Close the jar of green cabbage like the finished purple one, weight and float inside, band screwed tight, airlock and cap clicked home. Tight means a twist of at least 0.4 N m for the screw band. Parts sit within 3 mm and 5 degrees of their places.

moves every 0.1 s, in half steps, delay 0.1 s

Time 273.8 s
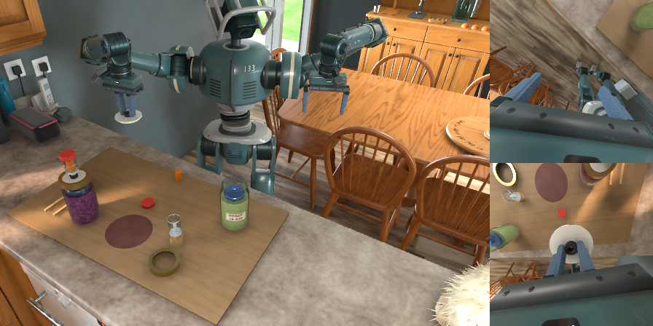C536 R411636512500600500405500531023e369607571 L563641525500600500401501511110e611592583

R615496482500472498500e553472442
R612502477500484498500
R610508473500492498500
R609514469
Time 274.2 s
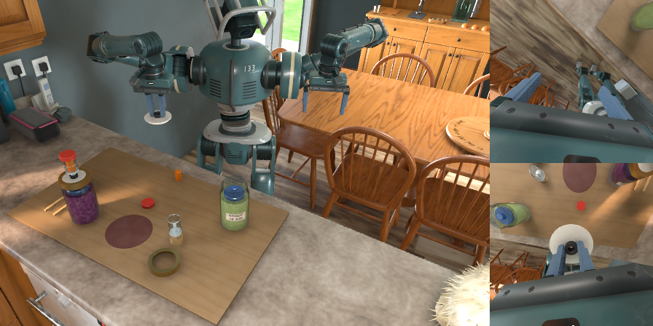C536 R434636508499600501401499514023e380601559 L563641525500600500401501511110e611592583

R608522464
R605528460
R599532457
R597538454498500500500
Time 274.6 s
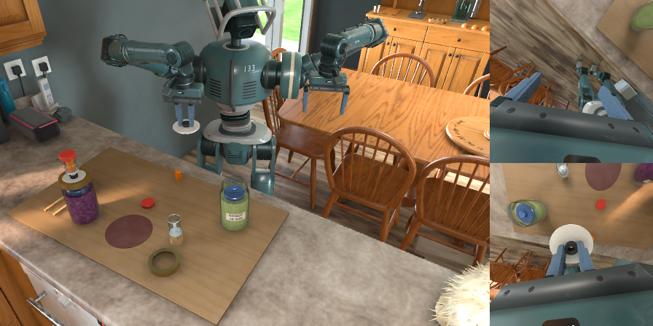C536 R456640501500600501401500513023e395599547 L563641525501600499401501511110e611592583

R592544451
R589550447
R585554444
R579560443
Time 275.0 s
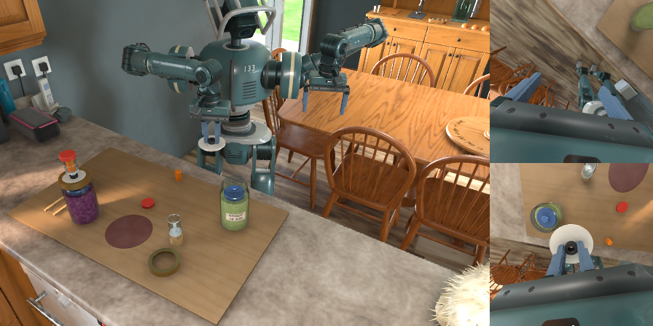C536 R476650491500600501401500513023e414602536 L563641525501600499401501511110e611592583

R571568443
R555568451
R535560465
R516542480
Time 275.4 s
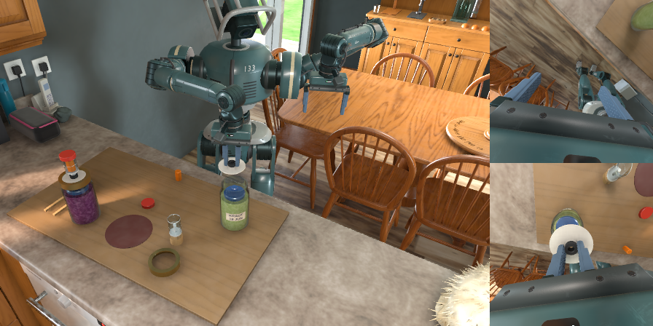C536 R490663481500600501401500513023e432611530 L563641525500600500401501511110e611592583

R506520491
R501504496
hold
hold
R498518502
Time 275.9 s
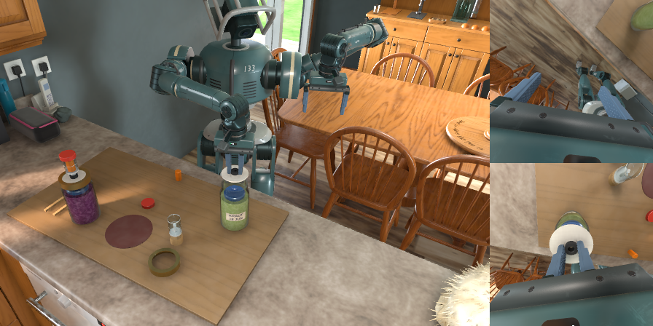C536 R491667479500600500401500513023e435615529 L563641525500600500401500511110e611592583

R498534502
R498538502
R500528500
R500520502
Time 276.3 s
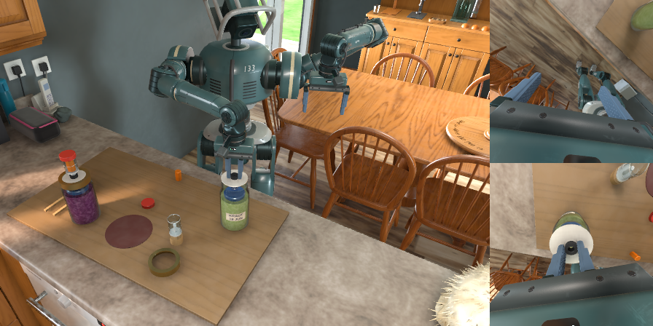C536 R491672479500600500401500513023e434617529 L563641525500600500401500511110e611592583

R500516500
R500514500
R500512500
hold
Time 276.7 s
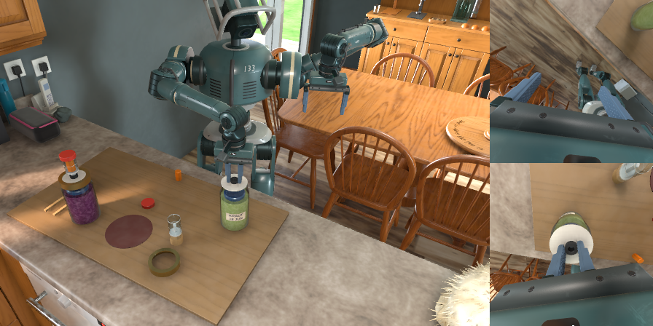C536 R491676479500600500401500513023e434619528 L563641525500600500401500511110e611592583

R500504500
hold
hold
R500502500500500500540
R500500500500500500540
